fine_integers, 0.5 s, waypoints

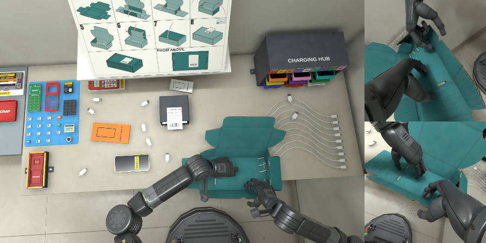R 360 -132 862, -18 31 -93, 98 -4 -21, 44, tips 15 17 125, 23 76 125, 7 77 125, -10 40 66, -21 39 59. L 454 -35 837, 0 0 -100, 0 100 0, 61, tips 15 -8 125, 24 -84 125, 6 -84 125, -10 -40 66, -21 -39 59. Base. Camera 421 124 1984, 22 -1 -98, -6 -100 0
35975,-13217,86243,-20311,-18928,-1141,4383,1490,1746,12456,2343,7602,12536,653,7655,12544,-954,3968,6624,-2107,3894,5949,45427,-3489,83705,23,-31397,-33,6089,1497,-779,12451,2392,-8357,12527,638,-8380,12465,-959,-3988,6616,-2092,-3941,5935,0,0,0

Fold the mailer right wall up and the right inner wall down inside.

36227,-13244,86234,-20308,-18913,-1137,4389,1503,1813,12454,2339,7522,12534,651,7661,12540,-956,3972,6639,-2069,3892,6004,45316,-3256,82554,24,-31421,-493,6616,1486,-787,12456,2386,-8869,12536,644,-8894,12570,-961,-3988,6617,-2158,-3947,5894,0,-1,0
